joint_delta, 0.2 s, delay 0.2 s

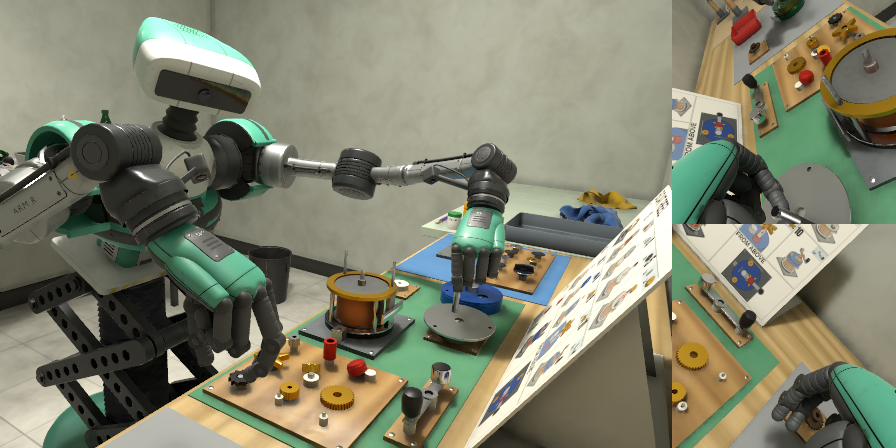R joints 75 63 -24 98 72 -85 5, 620 -360 103, 0 0 -100, 97 26 0, 38, tips 15 20 125, 24 74 125, 6 73 125, -10 40 66, -22 39 59. L joints 109 12 -61 37 97 -85 -59, 721 63 63, 0 0 -100, -14 99 0, 0, tips 17 -35 106, 19 -54 108, 7 -43 67, -10 -40 59, -21 -40 53. Torso joints 69. Base. Camera 923 -683 356, -49 83 -25, 85 52 5

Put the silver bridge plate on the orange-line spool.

R500500500500500500500501t500500500i500500500m500500500r500500499l500500500 L518489505480499487500500t502485491i504515490m500499497r500499498l500498498 B500500500
